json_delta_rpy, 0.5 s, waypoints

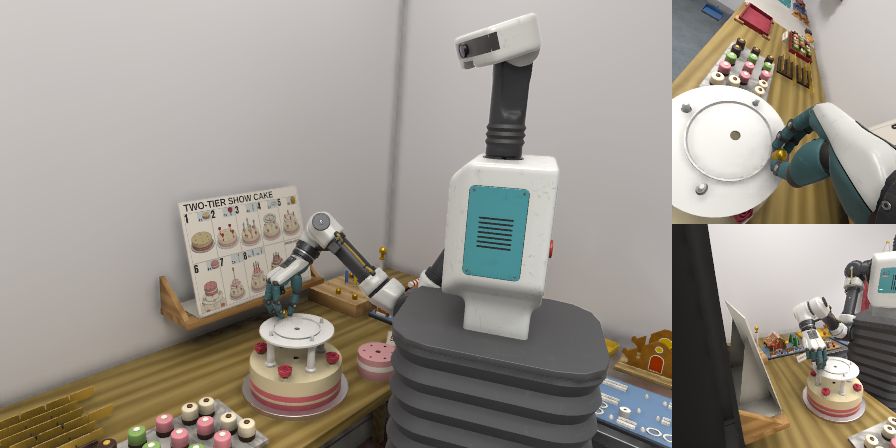R 477 -102 175, -3 12 -99, 57 81 8, 12, tips 14 30 125, 24 56 126, 5 59 125, -10 43 56, -22 41 51. Base. Camera -48 919 691, 35 -90 -25, -93 -37 4

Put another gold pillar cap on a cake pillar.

{"arm": {"position": {"x": -0.3, "y": 0.3, "z": 0.5}, "grip": 0.28, "thumb": {"thumb_x": 0.6, "thumb_y": -7.6, "thumb_z": 0.0}, "index": {"index_x": 0.0, "index_y": 14.0, "index_z": 0.0}, "middle": {"middle_x": 1.2, "middle_y": 11.3, "middle_z": 1.0}, "ring": {"ring_x": 0.1, "ring_y": -2.2, "ring_z": 5.3}, "little": {"little_x": 0.0, "little_y": -2.1, "little_z": 4.1}}}
